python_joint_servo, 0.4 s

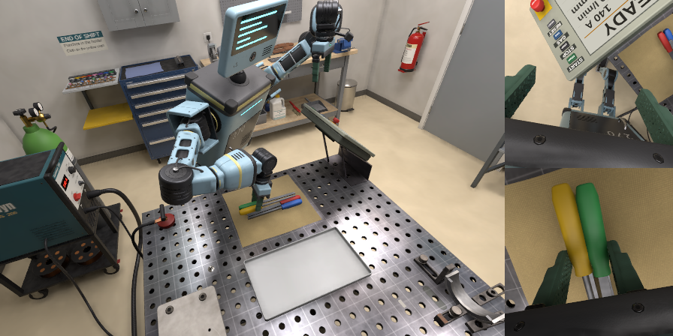R joints 119 61 -106 132 -92 92 -160, 345 -289 65, -12 -17 -98, -77 63 -1, 40. L joints 152 27 -82 87 126 -115 70, 411 133 449, 0 0 -100, 0 -100 0, 110. Torso joints 431. Base. Camera 754 -845 807, -46 63 -63, 84 54 -8
right.servo_j([2.083, 1.065, -1.848, 2.299, -1.606, 1.599, -2.793])
right.gripper.move(0.040)
left.servo_j([2.661, 0.479, -1.430, 1.514, 2.194, -2.009, 1.223])
left.gripper.move(0.110)
torso.move(0.431)
base.move(0.000, 0.000, 0.000)

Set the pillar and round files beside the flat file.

right.servo_j([2.075, 1.063, -1.852, 2.298, -1.616, 1.594, -2.791])
right.gripper.move(0.032)
